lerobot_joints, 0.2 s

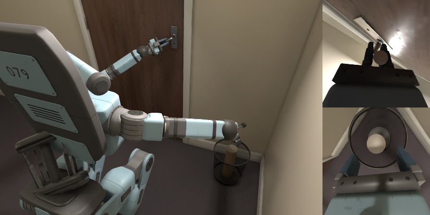R joints 66 61 -108 65 -110 35 -121, 610 -682 423, 31 -23 -92, -59 -81 0, 94. L joints 68 -1 -49 67 38 -13 142, 804 -135 988, 66 -72 22, 37 56 74, 17. Torso joints 18. Camera -519 -677 1558, 71 33 -62, 38 -92 -5
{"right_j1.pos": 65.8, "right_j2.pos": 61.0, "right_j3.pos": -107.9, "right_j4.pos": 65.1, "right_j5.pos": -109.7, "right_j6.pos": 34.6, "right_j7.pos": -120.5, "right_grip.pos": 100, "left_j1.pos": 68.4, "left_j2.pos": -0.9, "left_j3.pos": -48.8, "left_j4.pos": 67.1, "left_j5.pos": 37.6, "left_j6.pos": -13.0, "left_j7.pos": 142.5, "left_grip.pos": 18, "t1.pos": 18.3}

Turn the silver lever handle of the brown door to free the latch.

{"right_j1.pos": 65.8, "right_j2.pos": 60.9, "right_j3.pos": -107.9, "right_j4.pos": 64.9, "right_j5.pos": -109.6, "right_j6.pos": 34.6, "right_j7.pos": -120.7, "right_grip.pos": 100, "left_j1.pos": 65.4, "left_j2.pos": -3.2, "left_j3.pos": -45.4, "left_j4.pos": 66.4, "left_j5.pos": 35.6, "left_j6.pos": -10.2, "left_j7.pos": 142.6, "left_grip.pos": 0, "t1.pos": 18.1}
